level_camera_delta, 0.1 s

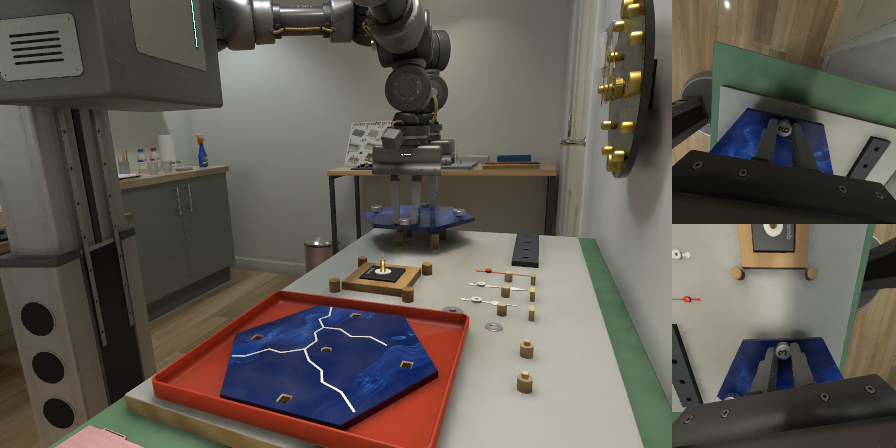R 111 153 704, -5 100 0, -98 -5 21, 19. L 175 153 844, 1 100 1, 91 -1 -41, 19. Base. Camera 234, -1 22 97, 100 5 0

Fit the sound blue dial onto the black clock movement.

R491482481500500500481 L490482478499500500481 B500500500
